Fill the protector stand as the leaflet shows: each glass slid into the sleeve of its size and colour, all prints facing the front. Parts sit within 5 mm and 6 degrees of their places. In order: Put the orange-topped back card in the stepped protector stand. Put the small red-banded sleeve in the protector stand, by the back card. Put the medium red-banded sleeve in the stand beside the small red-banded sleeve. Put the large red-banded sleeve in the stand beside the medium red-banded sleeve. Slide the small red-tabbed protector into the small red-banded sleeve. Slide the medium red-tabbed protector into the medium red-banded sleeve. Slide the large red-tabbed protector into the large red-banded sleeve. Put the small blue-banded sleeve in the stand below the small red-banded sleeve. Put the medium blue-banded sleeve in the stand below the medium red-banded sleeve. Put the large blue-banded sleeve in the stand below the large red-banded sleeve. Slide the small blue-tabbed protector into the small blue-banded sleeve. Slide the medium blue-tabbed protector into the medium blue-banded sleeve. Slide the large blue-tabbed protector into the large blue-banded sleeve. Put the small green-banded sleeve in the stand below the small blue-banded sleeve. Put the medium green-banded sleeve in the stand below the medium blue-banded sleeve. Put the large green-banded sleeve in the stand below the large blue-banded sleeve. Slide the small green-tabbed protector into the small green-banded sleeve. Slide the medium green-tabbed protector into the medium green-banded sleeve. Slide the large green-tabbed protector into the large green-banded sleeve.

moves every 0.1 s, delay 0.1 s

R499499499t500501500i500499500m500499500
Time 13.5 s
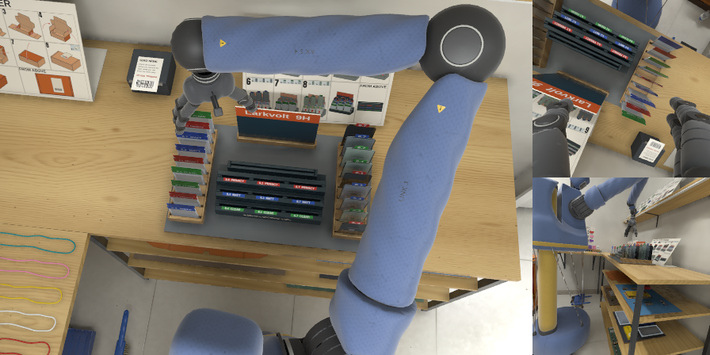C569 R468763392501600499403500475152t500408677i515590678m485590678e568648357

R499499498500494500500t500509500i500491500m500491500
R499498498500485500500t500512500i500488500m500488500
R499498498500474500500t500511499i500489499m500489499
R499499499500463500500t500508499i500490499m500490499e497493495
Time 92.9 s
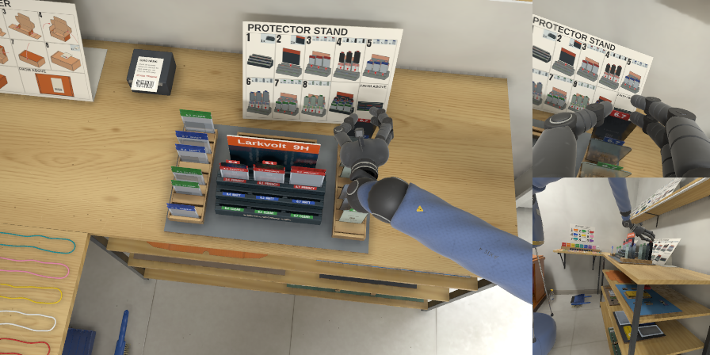C569 R559773396513541590597475498027t500475676i515524678m485525678e638693262

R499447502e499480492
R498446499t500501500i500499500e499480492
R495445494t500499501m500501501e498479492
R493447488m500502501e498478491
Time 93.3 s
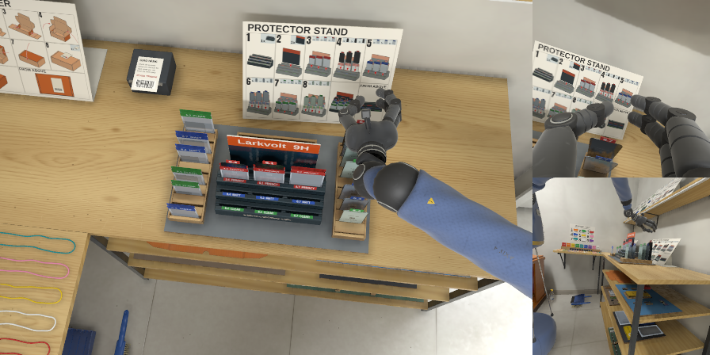C569 R559751397513541590597474498024t500477676i515524678m485522677e637683258

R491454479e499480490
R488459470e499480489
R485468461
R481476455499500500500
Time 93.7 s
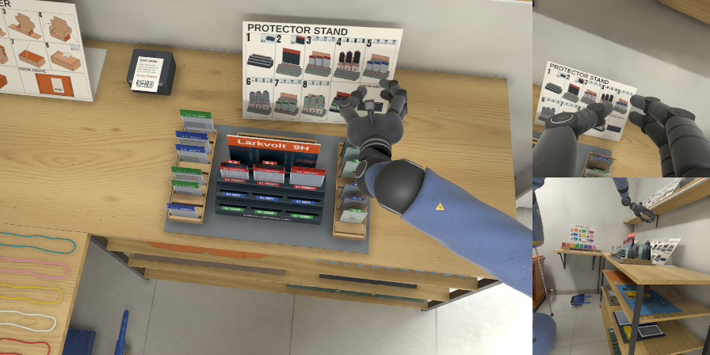C569 R556732387513540591597474498026t500475677i515524678m485524678e637674253

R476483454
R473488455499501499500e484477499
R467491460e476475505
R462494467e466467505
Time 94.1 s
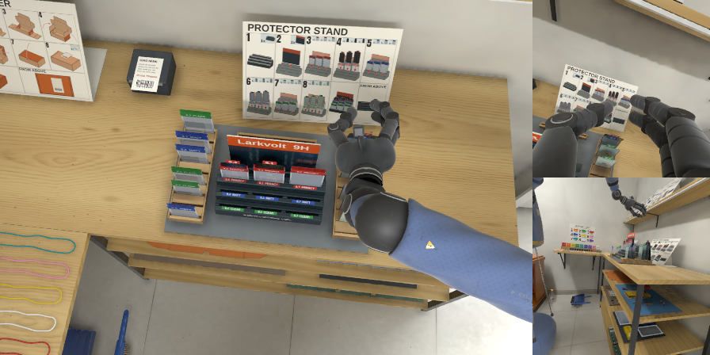C569 R546726368513541590596474498026t500475677i515524678m485524678e631664251

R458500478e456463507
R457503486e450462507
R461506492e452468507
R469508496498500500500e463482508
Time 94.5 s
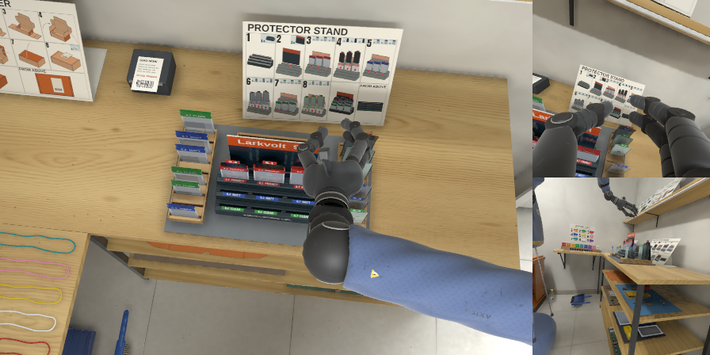C569 R529726360513541590596473498026t500475677i515524678m485524678e611648254

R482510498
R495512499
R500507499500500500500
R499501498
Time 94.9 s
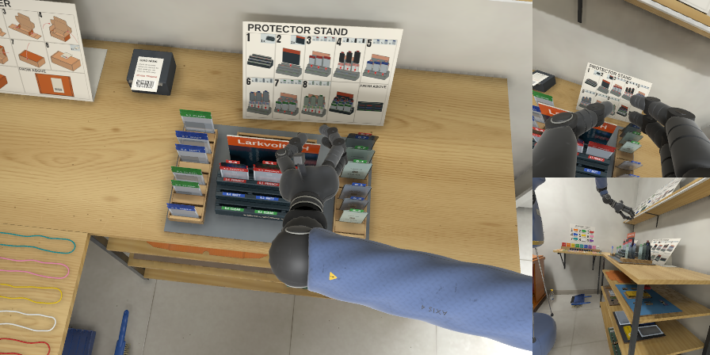C569 R523731360514542590596474498026t500475677i515524678m485524678e605647256

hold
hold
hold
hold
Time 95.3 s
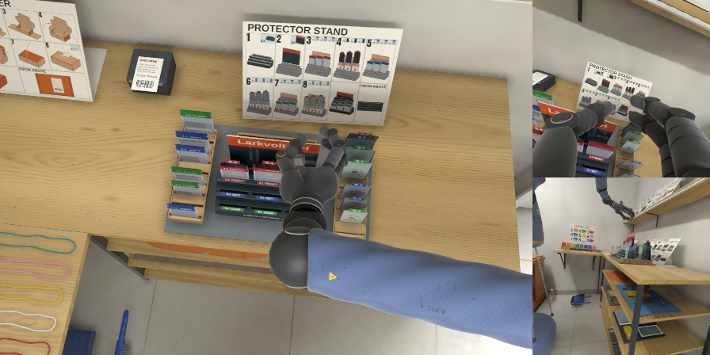C569 R523731360514542590596473498026t500475677i515524678m485524678e605647256

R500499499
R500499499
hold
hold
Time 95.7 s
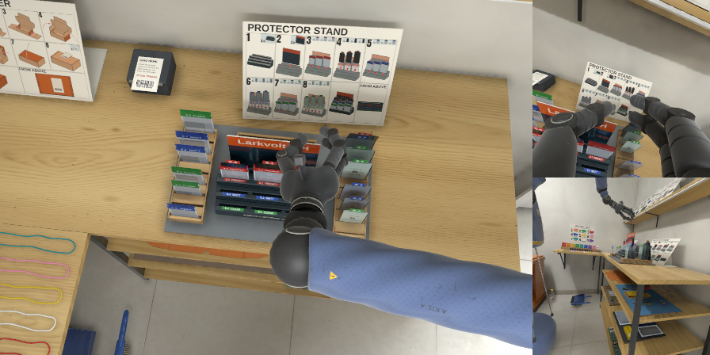C569 R523731360514542590596474498026t500475677i515524678m485524678e605647256

R508506505t500495500i500505500m500504500
R519515512t500491500i500509500m500509500
R529523518
R533526521e533529502
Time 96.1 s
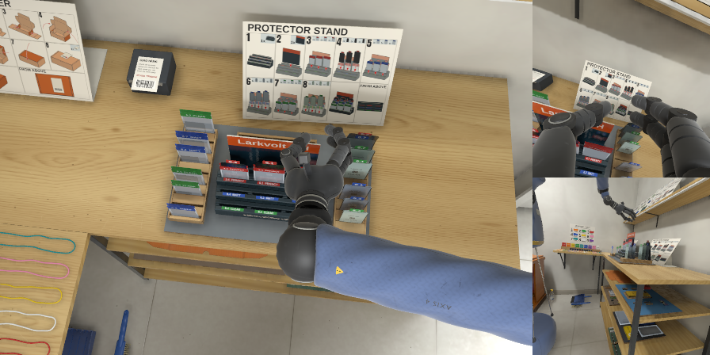C569 R529736363514542590596473498038t500469677i515529678m485529678e612654258

R535529522
R534529522
R533531522
R532532522e529533499
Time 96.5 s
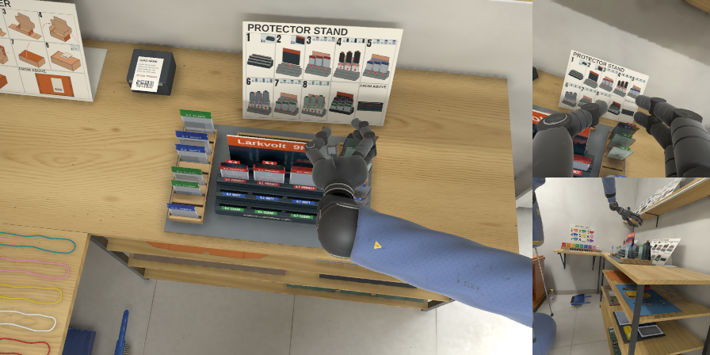C569 R544749374514543589596473498044t500466677i515532678m485533678e625666258

R530535521
R527535520
R522534517e525543503
R515529513e525550504
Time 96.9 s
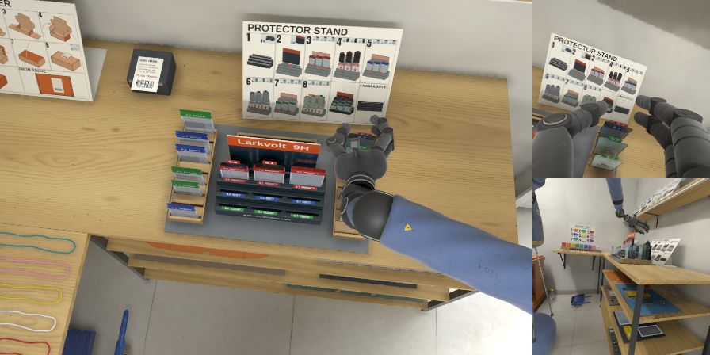C569 R556764383514543589596473498044t500466677i515532678m485533678e634680259

R509523507e520542502
R503515501501500500500e512529502
R498505498
hold
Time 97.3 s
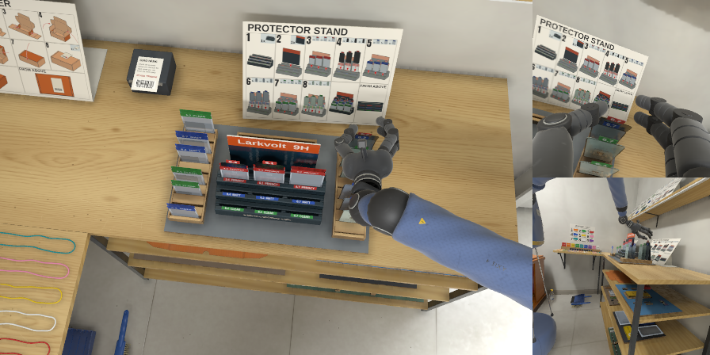C569 R560774386514542589596473498044t500466677i515532678m485533678e639691260

hold
hold
R499504500500501501500
R499509501t500503500i500497500m500497500
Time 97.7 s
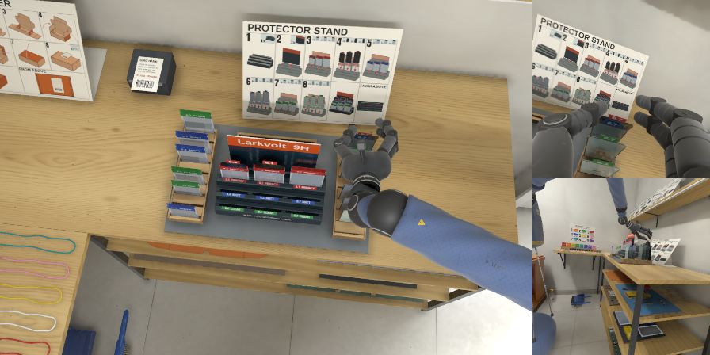C569 R560774386514542590596473497044t500466677i515532678m485533678e639692260

R499511500i500499500m500498500
R499509499500501500500i500498500m500497500
Rt500502500
R498499499500500500500t500503499i500498500m500498499
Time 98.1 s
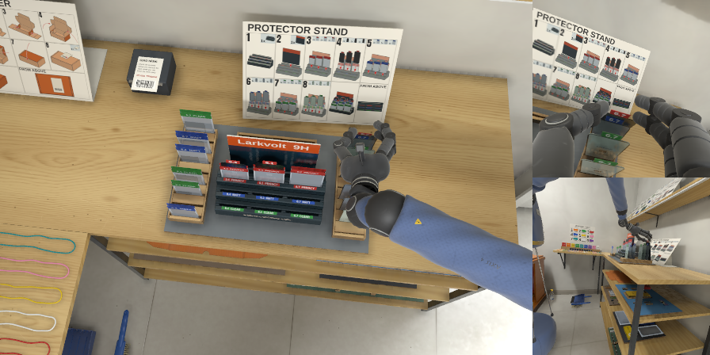C569 R560779387515542589597474496038t500469676i515531678m485530678e638694262

R499499499t500499500m500499500
Rt500504500i500496500m500495500
hold
Ri500496500m500496500
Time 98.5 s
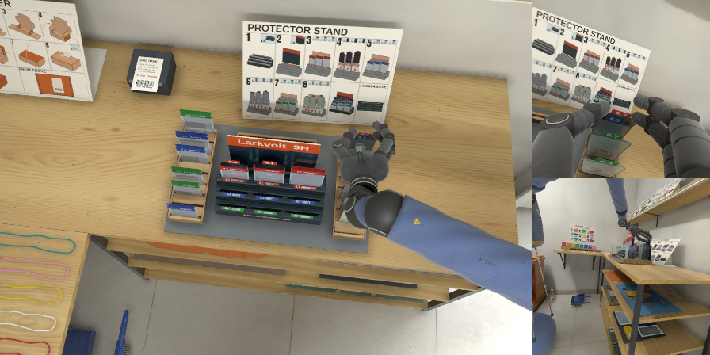C569 R560779387515542589597474496033t500472676i515528678m485527678e638694261

Rt500499500i500501500m500499500
Rt500501500i500499500m500498499
hold
Rt500502500
Rm500497500
Ri500499500
hold
Rt500502499i500499500
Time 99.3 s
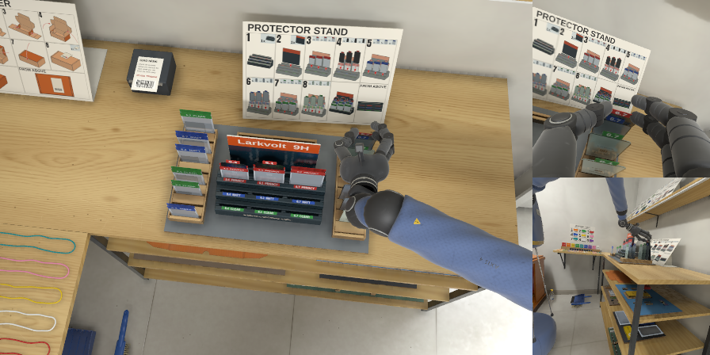C569 R560779387515542589597474496029t500474676i515525677m485526678e638694261

R499498500
R499498502
R500497504
R500496507
R500496509
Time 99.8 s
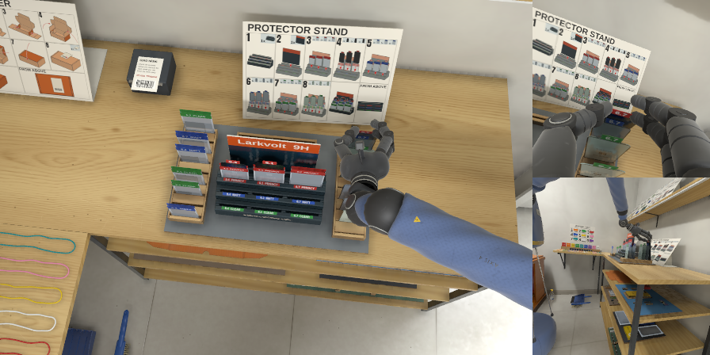C569 R560778389515543589597474496028t500475676i515524677m485526678e638694262

R500496511
R500496511
R500496509
R499496506
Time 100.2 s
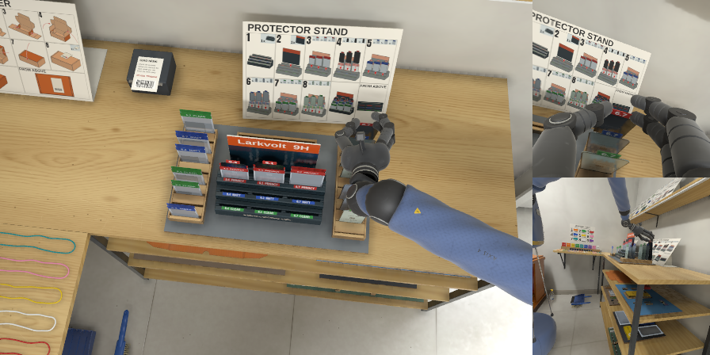C569 R561777394515543589597474496028t500475676i515524677m485526678e637694263

R499495504
R499493503
R499491500
R499490499
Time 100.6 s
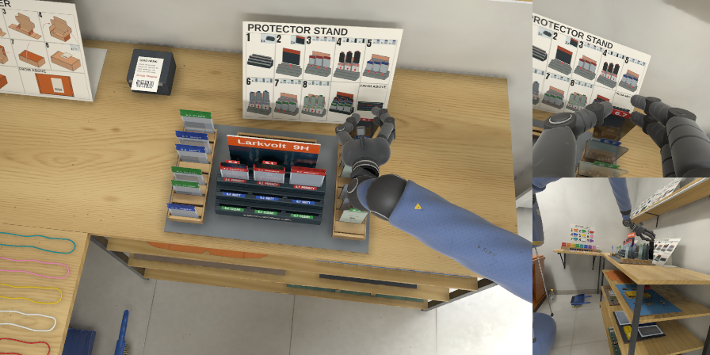C569 R561775396515543589597474496028t500475676i515524677m485526678e636693263

R499491498
R499493499
hold
hold
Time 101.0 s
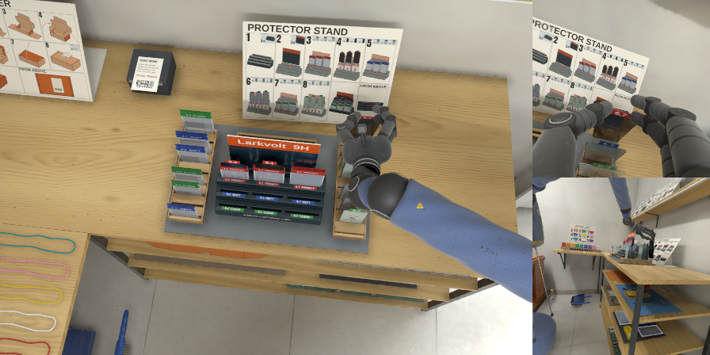C569 R561773396515543589597474496028t500475676i515524677m485526678e636693263

hold
hold
hold
R498497498
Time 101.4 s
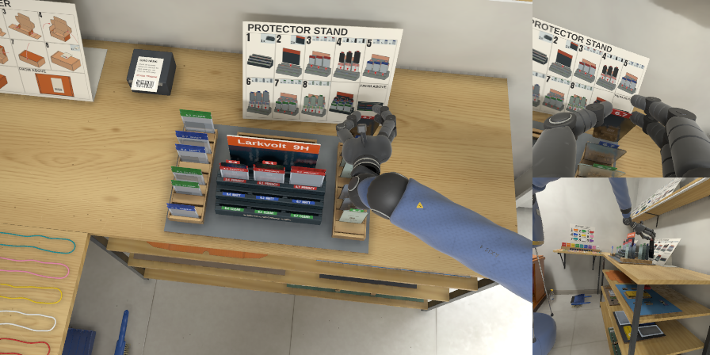C569 R561773396515543589597474496028t500475676i515524677m485526678e636693263

hold
hold
hold
R499490498499500500500t500501500m500496499
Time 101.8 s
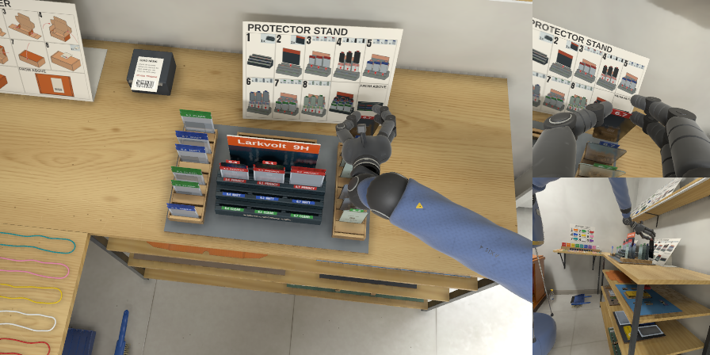C569 R560773396515543589597474496028t500475676i515524677m485526678e636692263

R499481499498500500500e500490496
R499472499497500500500
R498466499496499500500
R497457501496499500500
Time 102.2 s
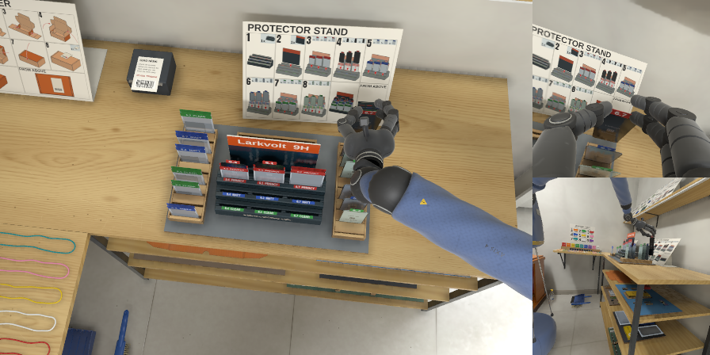C569 R560765396514545588597474497028t500474676i515524677m485525678e636688261

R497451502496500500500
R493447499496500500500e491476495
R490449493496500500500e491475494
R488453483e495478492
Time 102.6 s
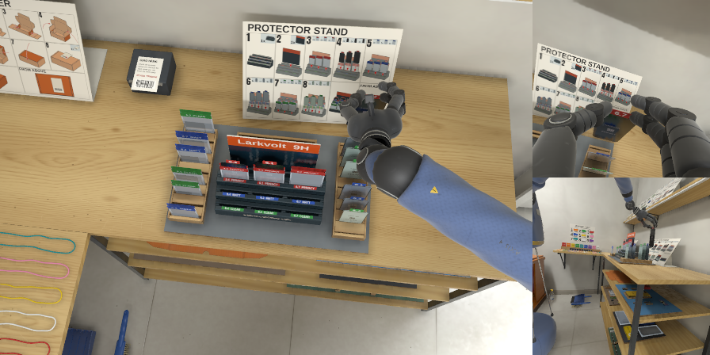C569 R558743395513551585597475500028t500474676i515524677m485525678e633677258

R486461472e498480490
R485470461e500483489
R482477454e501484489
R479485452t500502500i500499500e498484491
